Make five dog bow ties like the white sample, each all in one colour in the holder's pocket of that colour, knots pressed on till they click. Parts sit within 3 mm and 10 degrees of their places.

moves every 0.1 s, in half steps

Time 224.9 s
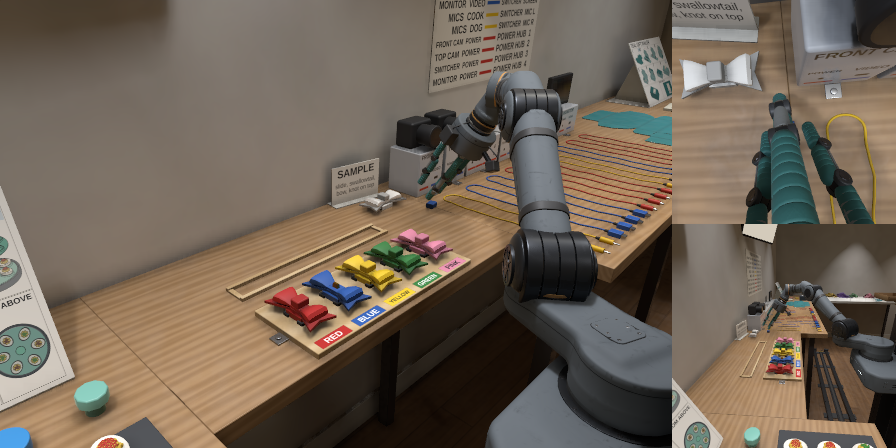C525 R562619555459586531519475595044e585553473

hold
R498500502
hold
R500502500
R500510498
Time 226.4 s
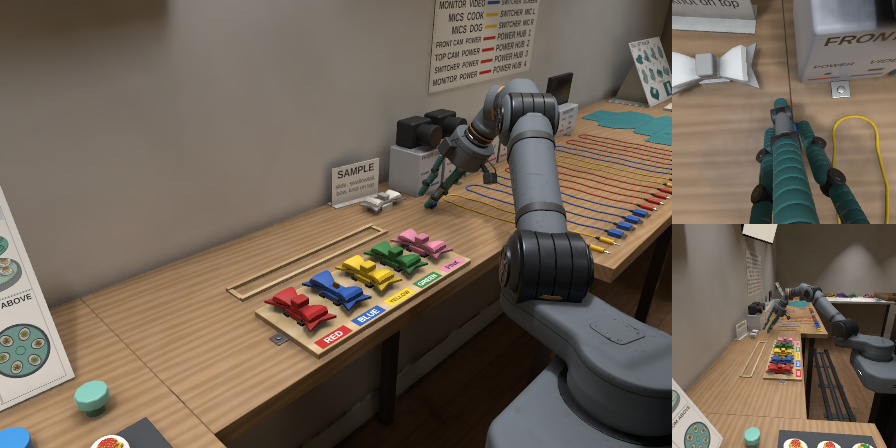C525 R561625555459586531518474595032e584555474

R500500502500500500494
hold
R500500500
hold
hold
hold
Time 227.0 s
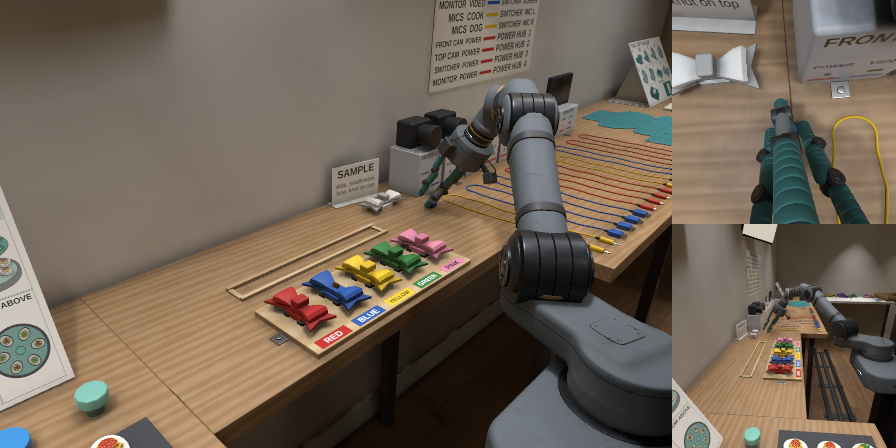C525 R561625555459586531518474595031e584555474

R500484500
R499466496
R491446482
R480438466
R464454439498502500500
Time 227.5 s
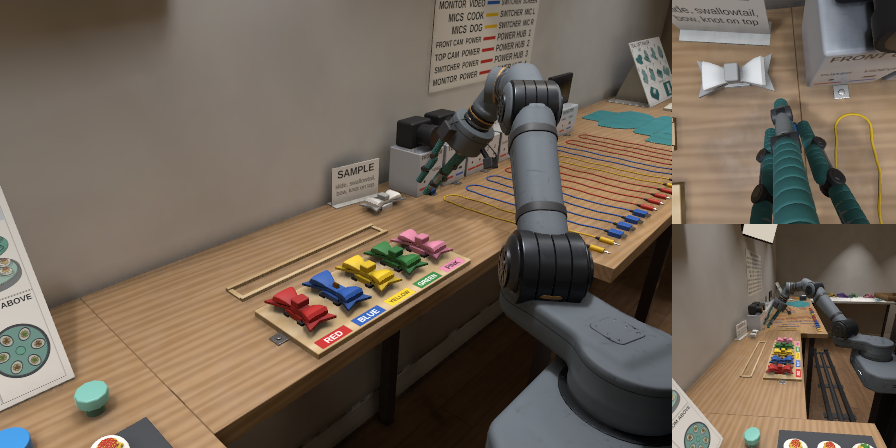C525 R558614550459585532519474595031e582549470

R454480417e447444420
R447494408498504500500
R445498405498504498500
R447498406498504498500
R449498406
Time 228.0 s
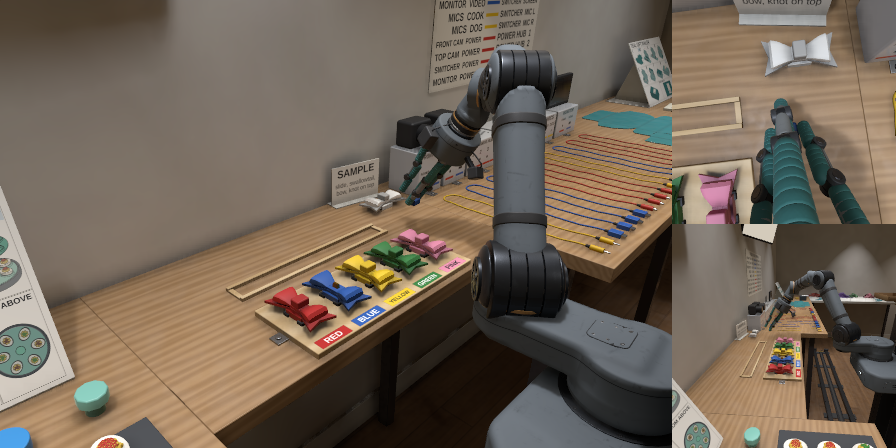C525 R544612526460585534523473594031e569535446

R447498406498502500500
R447498406498502500500
R447498406498504500500
R447498408
R447498408498502500500
